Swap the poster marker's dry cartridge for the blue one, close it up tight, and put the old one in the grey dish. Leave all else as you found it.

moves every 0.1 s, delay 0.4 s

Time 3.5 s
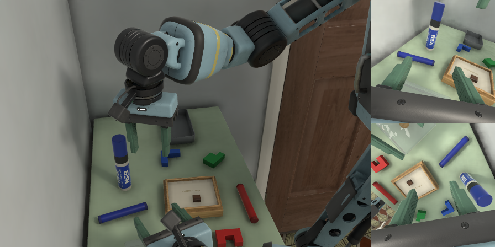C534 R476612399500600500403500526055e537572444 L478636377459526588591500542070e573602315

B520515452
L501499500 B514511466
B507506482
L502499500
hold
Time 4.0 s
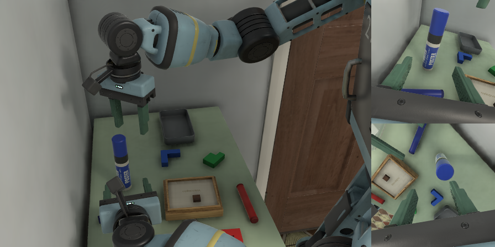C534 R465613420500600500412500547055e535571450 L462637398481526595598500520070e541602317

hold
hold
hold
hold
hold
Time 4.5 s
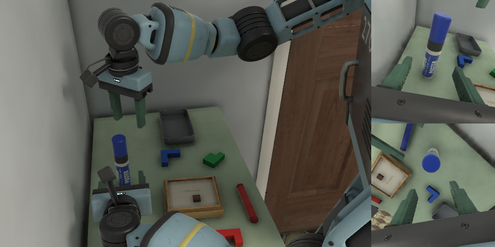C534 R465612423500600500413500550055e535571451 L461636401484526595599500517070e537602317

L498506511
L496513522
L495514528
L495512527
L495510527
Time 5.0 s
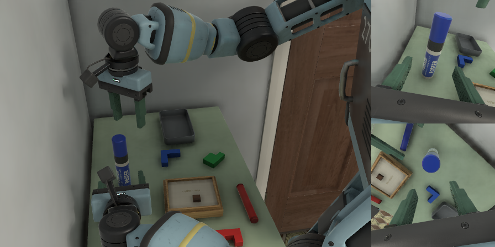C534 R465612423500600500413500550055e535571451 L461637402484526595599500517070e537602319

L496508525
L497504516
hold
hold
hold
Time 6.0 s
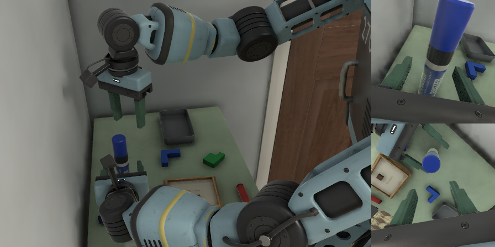C534 R465613423500600500413500550055e535571451 L458644418484526595599500517069e530597337

hold
L501500502
L507497509
L513495518
L514498519
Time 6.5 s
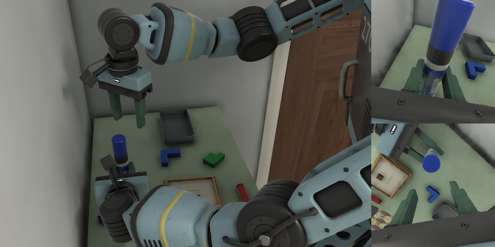C534 R465613423500600500413500550055e535571451 L458644418484526595599500517030e530597337

L512503516
L507504509
hold
hold
R500513501500501500500
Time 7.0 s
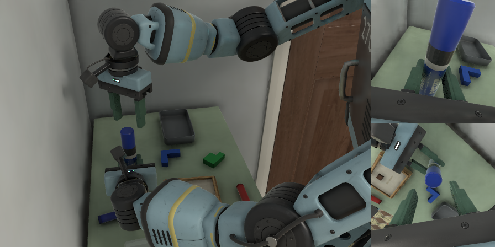C534 R465613423500600500413500550055e535571451 L463644426484526595599500517030e534599339

R500527502500503500500
R500533501500505500500
R500531501500506500500
R500531500500507500500
R500530500500507500500
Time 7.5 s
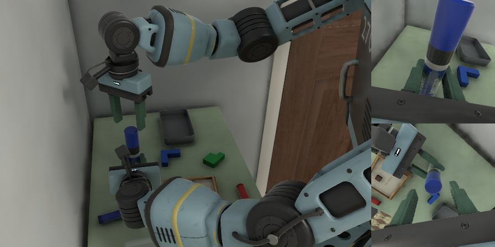C534 R465618423500600500414500552055e536573450 L464644427484526595599500517030e534599339

R500518500500505500500
R500506500
R500500500500500501500
hold
hold
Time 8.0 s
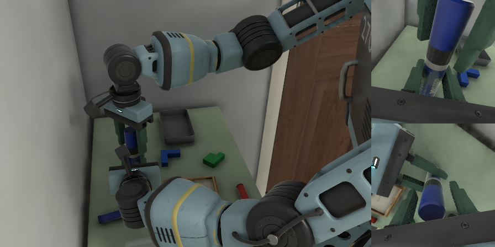C534 R464633424501600500421501561055e538576447 L464644427484526595599500517030e534599339

R500500500500500500460
R500500500500500500460
R500500500500500500460
R500500500500500500463
hold
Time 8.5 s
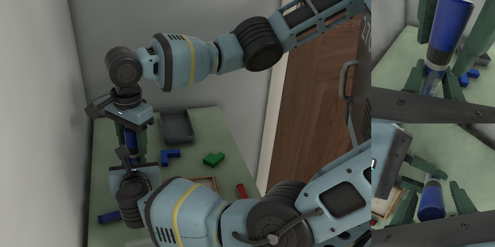C534 R464633423500600499421500561051e538576447 L464644427484526595599500517030e534599339

hold
R500500500500496499500
R500500500500477500500
R500500500499457500500
R500500500499447500500
R500500500499445500500e496493507
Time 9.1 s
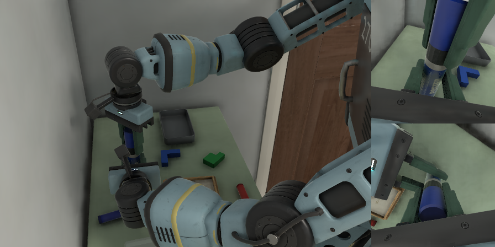C534 R464633423499600500420500561032e538576447 L464644427484526595599499517030e534599339

R500500500499446500500
R500500500499446500500
R500499500500446500500
R500499500500446500500
R500499500499446500500
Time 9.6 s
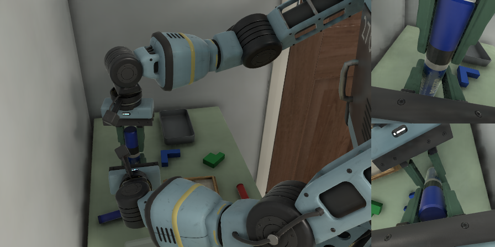C534 R464633423500600500402500482032e537574450 L464644426484526595599500517030e534599339

R500499501499446500500
R500499501500446500500e496493506
R500499500500445500500
R500499500500445500500
R500499500499446500500
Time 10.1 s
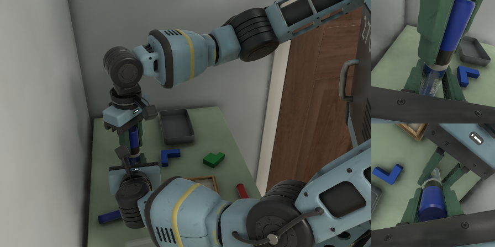C534 R464633423500600500463500407032e536572452 L464644427484526595599500517030e534599339

R500499501499446500500
R500499501500446500500
R499499501500446500500
R499499501500446500500
R499499501499446500500
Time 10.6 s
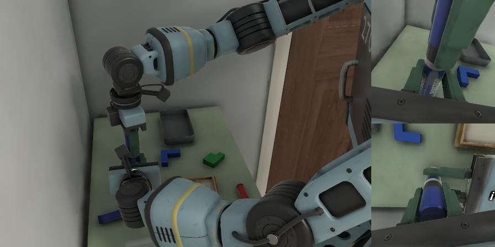C534 R464633423500600500559500419032e534569455 L464644427484526595599500517030e534599339

R500499501499445500500e497494506
R500499501500446501500
R500499500500446501500
R499498500500446500500
R499499501499445500500
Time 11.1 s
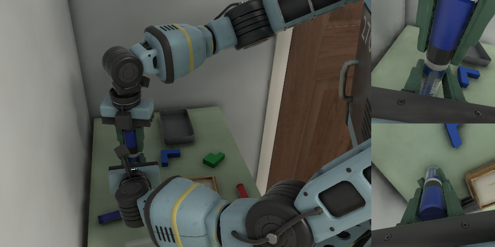C534 R464633423500600500600500508032e533567456 L464644427484527595599499517030e534599339

R499499501499445500500
R499499501499446501500
R499498500500446501500
R499498500500450501500
R499499500500468500500e498494500
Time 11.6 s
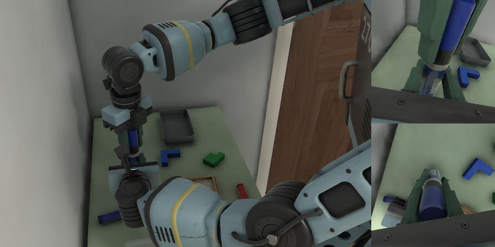C534 R465633423500600500545500589032e533565458 L464644427484526595599499517030e534599339

hold
hold
hold
R499499500500500500514
R499499500500500500507
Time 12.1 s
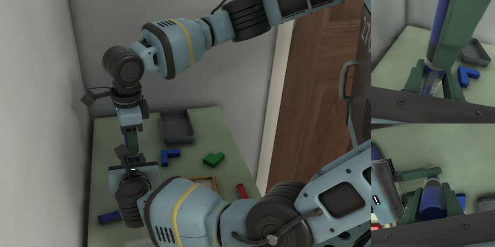C534 R465633423500600500469500595032e532563458 L463644427483526595598499517030e534599339

hold
hold
R500500500500504500500
R500500500500523500500
R500500500500543500500
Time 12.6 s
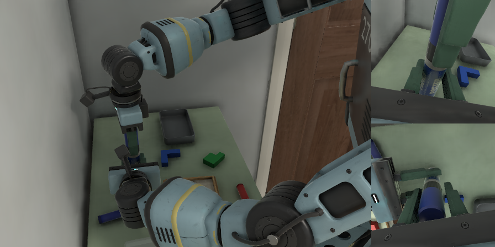C534 R464633424500600500469500595039e532563458 L464644426484526595599500517030e534600339

R501500500500553500500
R500500500500555500500
R500501500501555499500
R500501500501554499500
R500500500501554500500e501501499
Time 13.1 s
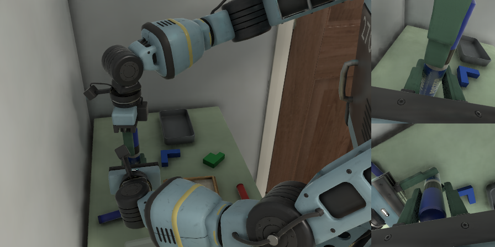C534 R464633423499600500521500598039e532565458 L464644426484526595599500517030e534600339

R501500500500555500500
R500500500500555500500
R500501500500555499500
R500500500501554499500
R500500500501554499500
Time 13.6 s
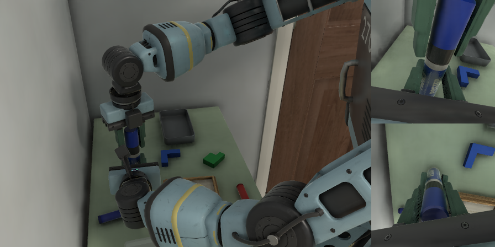C534 R464633423499600500595501533039e533566457 L464644426484526595599500517030e534599339

R501500500500555500500
R501500500500555500500
R500500501501555499500
R500500499501554499500e500501496
R500501500501554500500
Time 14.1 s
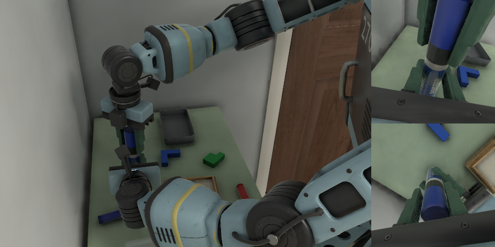C534 R464633423500600500577500436039e534569455 L464644427484526595599500517030e534599339

R500500500500555500500
R501500500500555500500
R500500499501554499500
R500501499501554499500
R500500500501555500500
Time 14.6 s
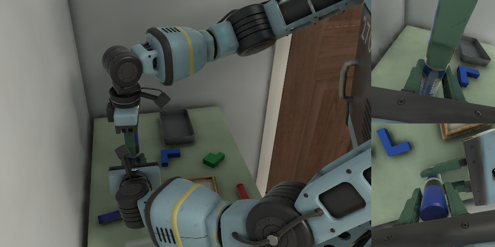C534 R464633424500600500486500401039e535571453 L464644427484526595599500517030e534600339

R500500500501555500500e502504498
R500500500500554500500
R500501500500554500500
R500501500501555499500
R500500500501555499500
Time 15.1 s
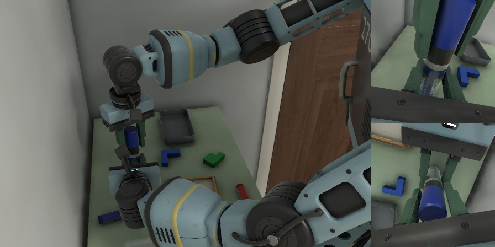C534 R464633423500600500408500461039e536573451 L464644427484526595599500517030e534600339

R501500500501551500500
R501501500501532500500
hold
hold
hold
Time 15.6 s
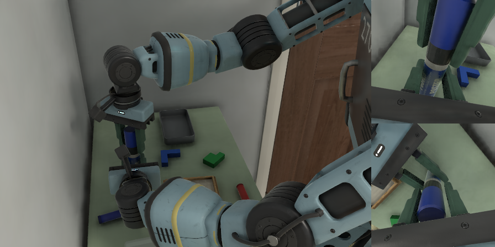C534 R464633423500600500418500557039e538576448 L464644426484526595599500517030e534600339

R500500500500500500461
hold
hold
hold
R500500500499487500500
R500499500499466500500e497495506
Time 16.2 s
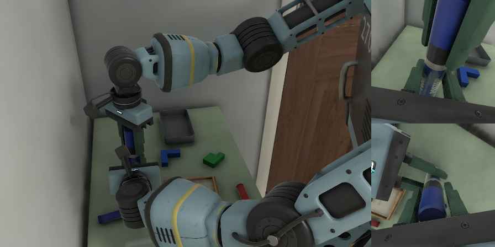C534 R464633424500600500424500565032e538576447 L464644427484526595599500517030e534600339

R500499500499451500500
R500499500499446500500
R500499499499445500500
R500499499499445500500
R500499500499445500500
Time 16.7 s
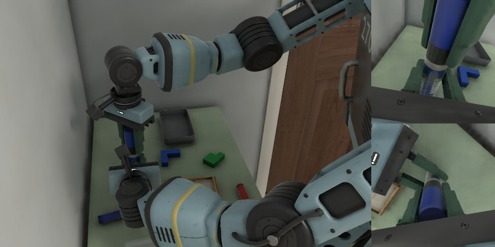C534 R464633423500600500407500536032e537575449 L464644427484526595599500517030e534599339

R500499500499446500500
R500499500499446500500e496492506
R500499500499445499500
R500499500499445499500
R500499500499445500500
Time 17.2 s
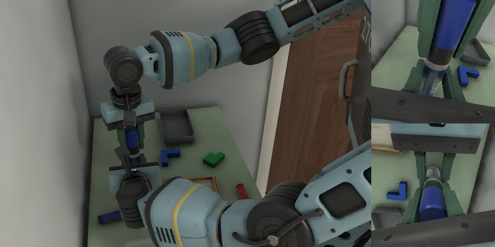C534 R464633423500600500421500439032e536573452 L464644427484526595599500517030e534599339

R500498500500445500500
R500498500500446500500
R500499501500446500500
R500499501500445500500
R500498501500445500500e496493505
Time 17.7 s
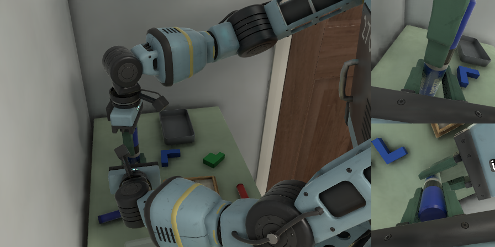C534 R464633423500600500511500401032e535570454 L464644427484526595599499517030e534599339

R500498501500445500500
R499498501500445500500
R499499500500445500500
R499499500500445500500 L500501499500500501500
R499498501500446501500
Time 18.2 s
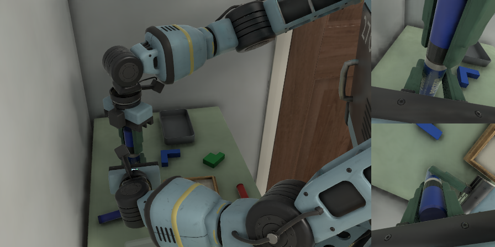C534 R464633423500600500590500457032e534568456 L464644427484526595599499517030e534599339

R499498501500446501500
R499498501500445500500
R499498500500445500500e497493503
R499498500499445501500
R499499500499445501500
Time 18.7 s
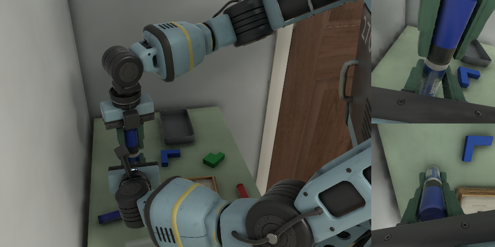C534 R464633423500600500584500555032e533566457 L463644427483526595598500517030e534599339

R499498500500445501500
R499498500500457501500
R499498500500479500500
hold
hold
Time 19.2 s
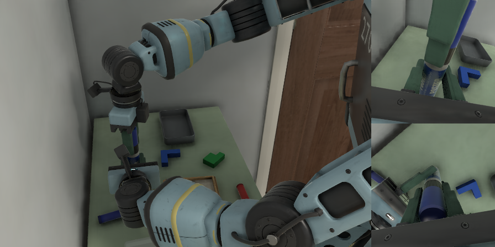C534 R465633423500600500496500600032e532564458 L463644427483526595598500517030e534600339

R499498500500500500514
R499498500500500500507
hold
R501501499499501500500
R501501499500504500500
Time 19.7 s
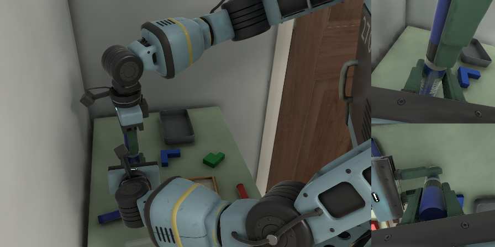C534 R465633423500600500468500595032e532563458 L463644427483526595598500517030e534599339

R500501500500523500500
R500500500500543500500
R500500500500553500500e501501499
R500500500501555500500
R500500500501555499500
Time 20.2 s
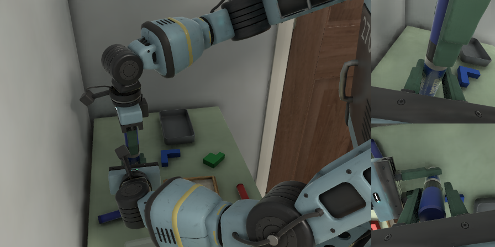C534 R464632423500600500474500597039e532564458 L464644427483526595599500517030e534600339

R501501500500554499500
R500500500500554500500
R500500501501555500500
R500500500501555499500
R500500500500555499500e500502498
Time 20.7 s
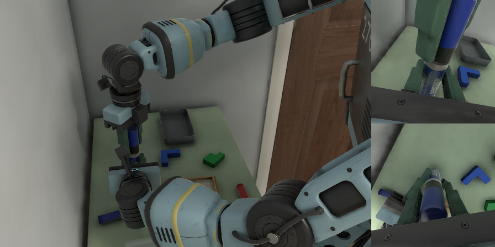C534 R464632423500600500566500575039e533565457 L464644427483526595599500517030e534599339

R500500500500554500500
R500500500501554500500
R500500500501555499500
R500500499500555499500
R500501500500555500500
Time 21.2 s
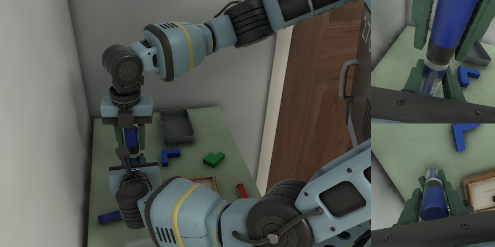C534 R464632423500600500598500483039e534567456 L464644427483526595599500517030e534599339

R500501501501555500500
R500500500501554499500e501502497
R500500499500554499500
R500500500501555500500
R501500500501555500500
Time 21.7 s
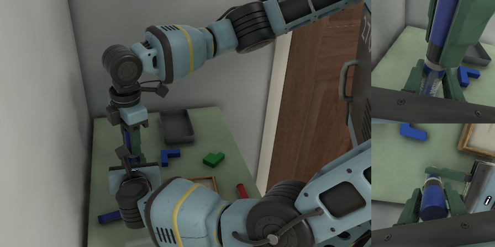C534 R464632423500600500536500407039e535570454 L464644427483526595599500517030e534599339

R500500500500554500500
R500501500500554499500
R500500500501555499500
R500500499501555500500e502502497
R500501499501554500500
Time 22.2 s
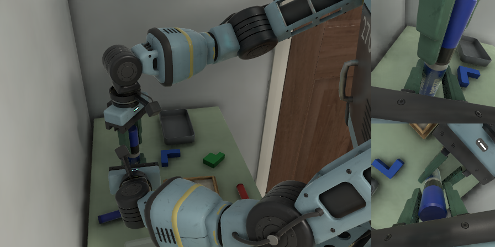C534 R464632423500600500439500420039e536573452 L464644427483526595599500517030e534600339

R500501501501554500500
R501501500500555499500
R500500500500551500500
R500500499501532500500
R500500500
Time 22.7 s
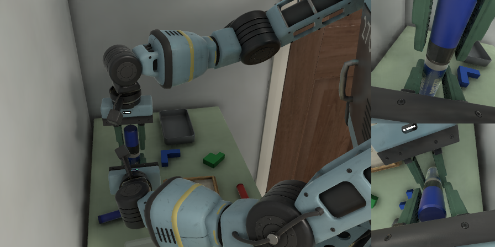C534 R464632423500600500400500510039e537574449 L464644427483526595599500517030e534599339

hold
R500500501500500500500
R500500500
R500500500500500500461
hold
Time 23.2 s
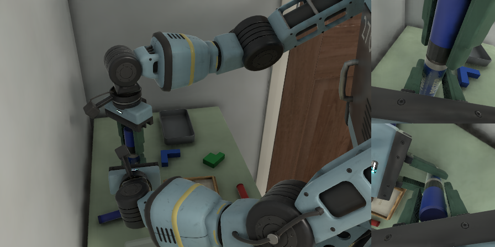C534 R464632423500600500423500564039e538576447 L464644427483526595599500517030e534599339

hold
hold
R500500500499496500500
R500500500499477500500
R500500500499457500500
R500500499499447500500
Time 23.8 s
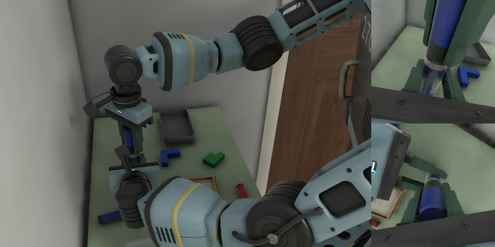C534 R464632423500600500423500564032e538576447 L464644427483526595599500517030e534599339

R500500499499446500500e496493508
R500500499499446500500
R500499500499445499500
R500499500499445499500
R500499500499445500500
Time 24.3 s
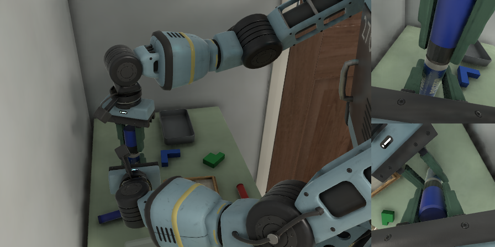C534 R464632423499600500400499506032e537574450 L464644426483526595599500517030e534599339

R500499500499446500500
R500499500499446499500
R500499500499445499500
R500499500499445500500
R500499500500445500500e496493506
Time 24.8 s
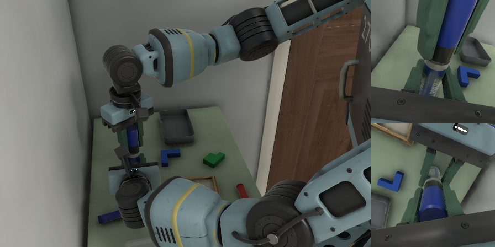C534 R464632423499600500443500418032e536572453 L464644426483526595599500517030e534599339

R500499501500445500500
R500499501500446499500
R500499501500446500500
R500499500500445500500
R500499500500445500500
